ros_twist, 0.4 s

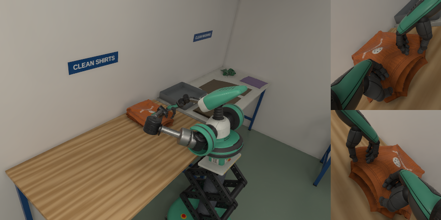R 550 -121 880, -2 14 -99, 88 47 4, 26, tips 15 27 124, 21 67 125, 4 68 125, -12 68 122, -28 71 109. L 552 14 881, -2 -14 -99, -92 40 -3, 27, tips 15 -26 124, 21 -68 125, 4 -68 126, -12 -69 121, -28 -70 109. Base. Camera -441 1274 1964, 51 -69 -51, -75 -65 11

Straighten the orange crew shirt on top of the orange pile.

right_twist: {linear: {x: 0.000, y: 0.000, z: -0.007}, angular: {x: 0.00, y: 0.00, z: 0.00}}
right_gripper: {position: 0.026}
right_thumb: {thumb_x: 0.000, thumb_y: 0.000, thumb_z: 0.000}
right_index: {index_x: 0.000, index_y: 0.000, index_z: 0.000}
right_middle: {middle_x: 0.000, middle_y: 0.000, middle_z: 0.000}
right_ring: {ring_x: 0.000, ring_y: 0.000, ring_z: 0.000}
right_little: {little_x: 0.000, little_y: 0.000, little_z: 0.000}
left_twist: {linear: {x: 0.001, y: -0.001, z: -0.009}, angular: {x: 0.00, y: 0.00, z: 0.00}}
left_gripper: {position: 0.027}
left_thumb: {thumb_x: 0.000, thumb_y: 0.000, thumb_z: 0.000}
left_index: {index_x: 0.000, index_y: 0.000, index_z: 0.000}
left_middle: {middle_x: 0.000, middle_y: 0.000, middle_z: 0.000}
left_ring: {ring_x: 0.000, ring_y: 0.000, ring_z: 0.000}
left_little: {little_x: 0.000, little_y: 0.000, little_z: 0.000}
cmd_vel: {linear: {x: 0.000, y: 0.000}, angular: {z: 0.000}}
